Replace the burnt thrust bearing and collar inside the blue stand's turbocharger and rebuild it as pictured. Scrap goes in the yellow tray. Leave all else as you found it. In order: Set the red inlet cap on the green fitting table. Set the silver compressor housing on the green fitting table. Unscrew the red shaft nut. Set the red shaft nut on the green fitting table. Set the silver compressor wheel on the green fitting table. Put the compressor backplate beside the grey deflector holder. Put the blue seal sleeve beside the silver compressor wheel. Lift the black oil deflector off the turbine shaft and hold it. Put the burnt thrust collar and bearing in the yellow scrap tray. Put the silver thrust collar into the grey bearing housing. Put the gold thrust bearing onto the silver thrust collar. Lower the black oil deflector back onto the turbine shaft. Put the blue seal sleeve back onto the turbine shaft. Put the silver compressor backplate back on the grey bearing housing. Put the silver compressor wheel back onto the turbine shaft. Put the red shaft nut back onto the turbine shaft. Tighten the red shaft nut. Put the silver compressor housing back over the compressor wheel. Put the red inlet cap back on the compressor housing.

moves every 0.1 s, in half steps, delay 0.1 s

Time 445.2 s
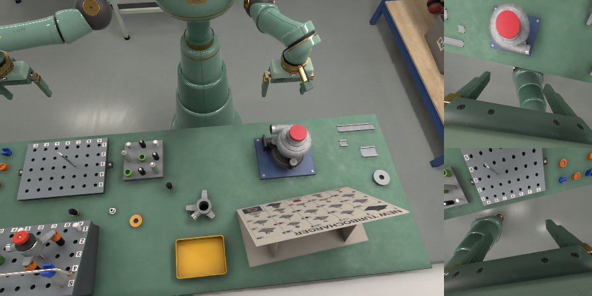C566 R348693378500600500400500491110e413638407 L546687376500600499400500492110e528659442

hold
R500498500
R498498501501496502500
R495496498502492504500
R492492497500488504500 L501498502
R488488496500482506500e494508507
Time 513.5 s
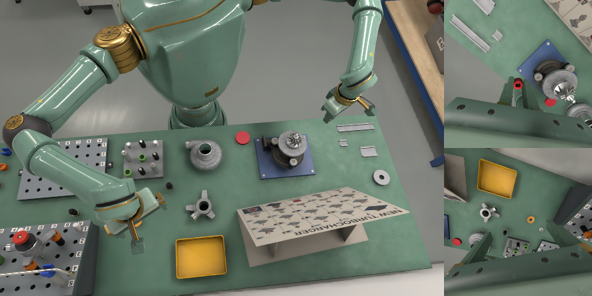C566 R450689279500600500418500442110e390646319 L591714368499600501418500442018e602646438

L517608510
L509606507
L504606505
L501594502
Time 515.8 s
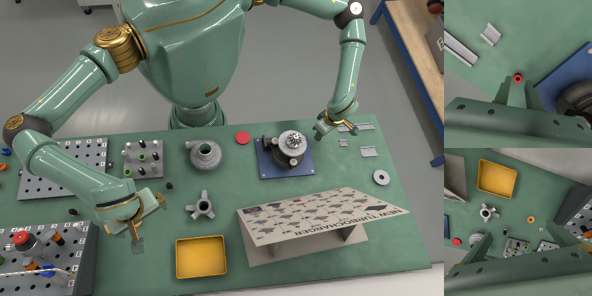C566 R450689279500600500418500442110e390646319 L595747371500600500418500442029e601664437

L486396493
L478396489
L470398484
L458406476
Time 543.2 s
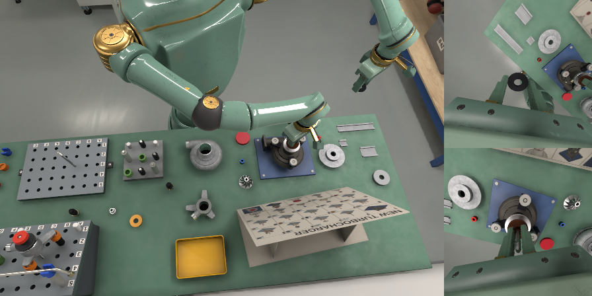C566 R561724353500600500418500442014e490658341 L614696390500600500418500442040e603641462

R500426500
R500428500
R498428501
R495430498
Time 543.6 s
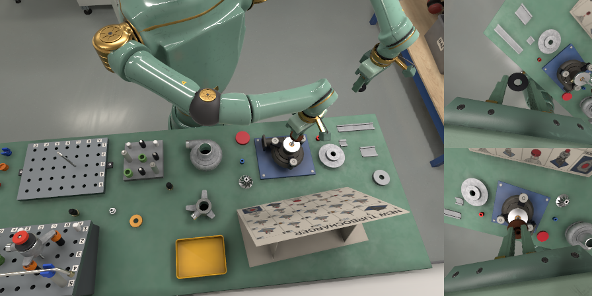C566 R561709353500600500418500442014e489649340 L614696390500600500418500442040e603641462

R482438482
R462452460
R442472438
R428488420
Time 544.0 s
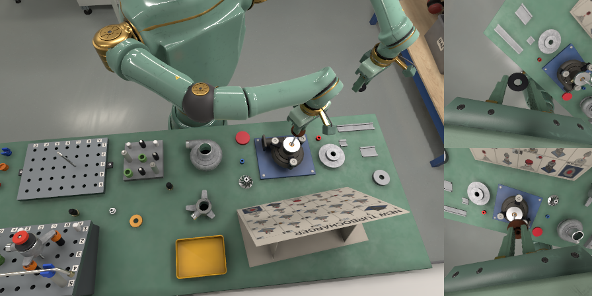C566 R557697349500600500418500442014e485642336 L614696390500600500419500442040e603641462

R421498414
R419500414
R421500414
R421500414
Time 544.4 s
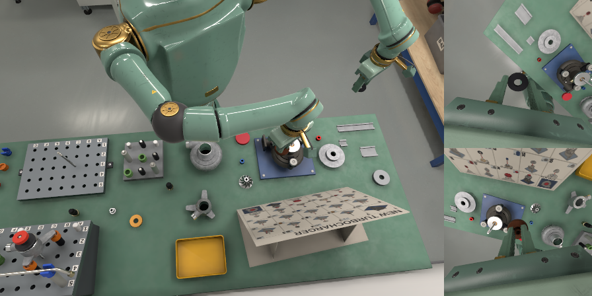C566 R542695331500600500418500442014e469641322 L614696390500600500418500442040e603641462

R421502414
R419502414
R419500414
R421498414
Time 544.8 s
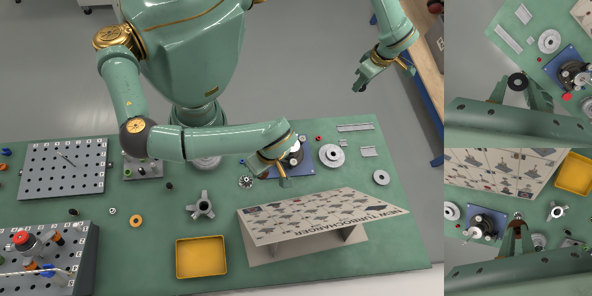C566 R525695313500600500418500442014e452642314 L614696390500600500418500442040e603641462

R422500415
R422500415
R422504415
R422512415
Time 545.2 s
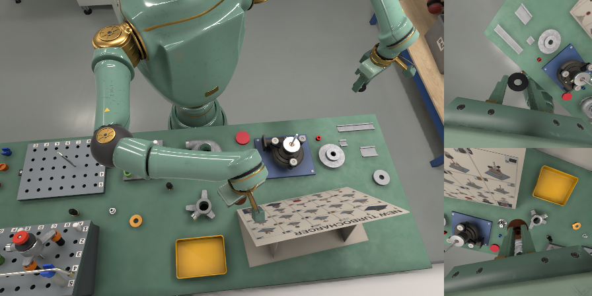C566 R509695294500600500418500442014e438644310 L614696390500600500418500442040e603641462

R425528418
R429540421
R437560431
R445576440
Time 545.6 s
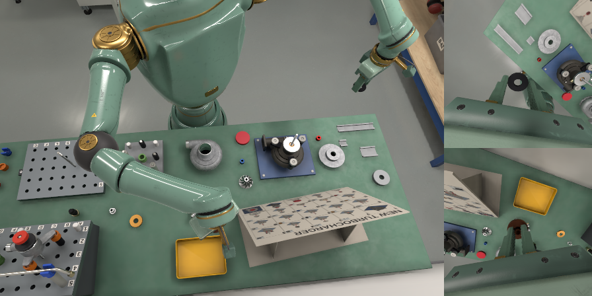C566 R493701276500600501418500442014e428649309 L614696390500600500419500442040e603641462

R457590453
R466600464
R477606477
R487606484
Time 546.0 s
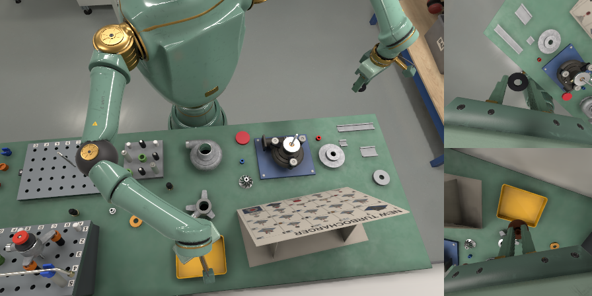C566 R483720266500600501418500442014e426659309 L614696390500600500418500442040e603641462

R494592492
R499568498
R503534503
R502510504
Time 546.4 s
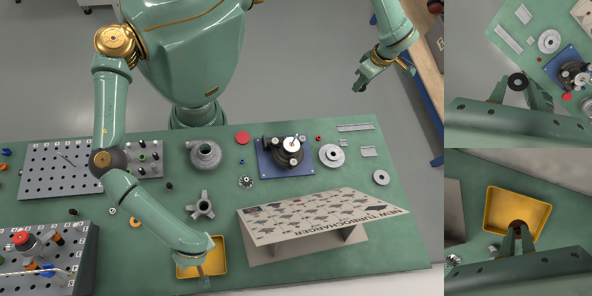C566 R481739263500600501418500442014e428669311 L614696390500600500418500442040e603641462

hold
hold
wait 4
R501498502
hold
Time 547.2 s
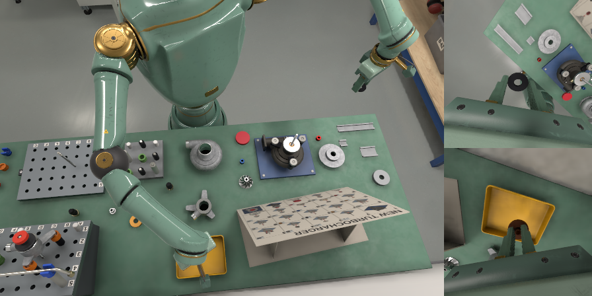C566 R481741264500600500418500442014e428670311 L614696390500600500418500442040e603641462

hold
R500498500
R500510500
R500530500
R500550500
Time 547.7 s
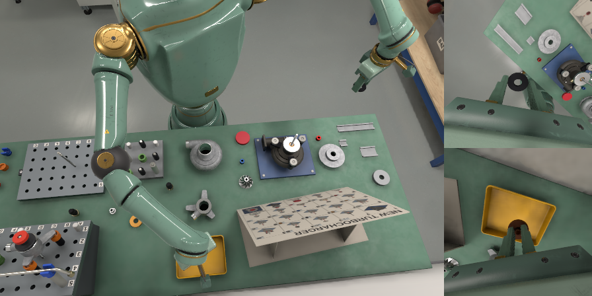C566 R481742263500600500418500442014e429670311 L614696390500600500418500442040e603641462

R502558499
R500550500
R501532502
R498518501498500501513
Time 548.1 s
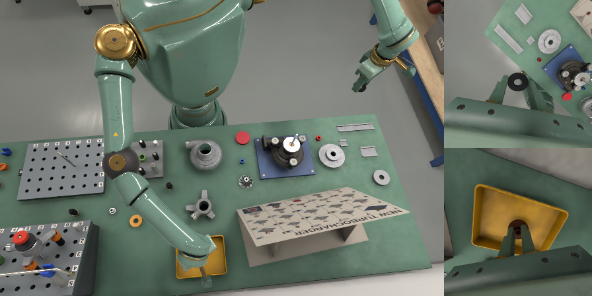C566 R481753263500600501418500442014e433676313 L614696390500600500418500442040e603641462

R500506500
R498504501500500500500
hold
hold
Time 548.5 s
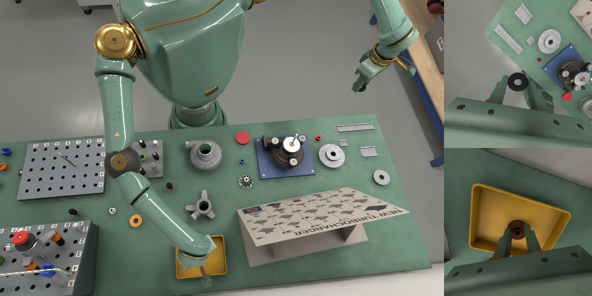C566 R481754263500600500418500442027e434677313 L614696390500600500418500442040e603641462

hold
R500480500
R499452503
R494418502
R484400509
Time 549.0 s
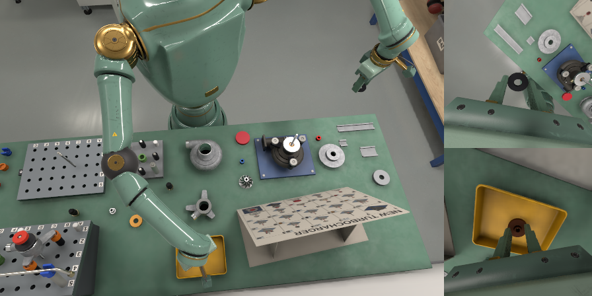C566 R482750263500600500418500442027e432675312 L614696390500600500418500442040e603641462

R462402518
R442416526e414452497
R438442528502504499500
R446464527502510499500
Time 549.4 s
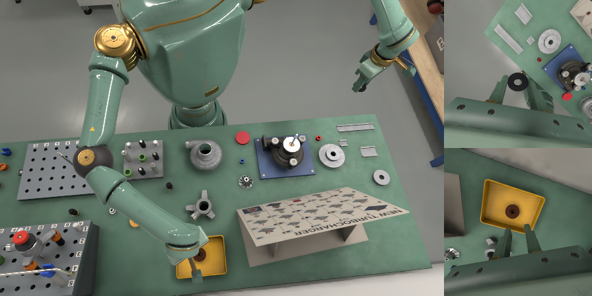C566 R475730266500600499418499442027e417665311 L614696390500600500418500442040e603641462

R452478524503520501500
R450482525503532501500
R443486526503538501500
R436488529500540500500
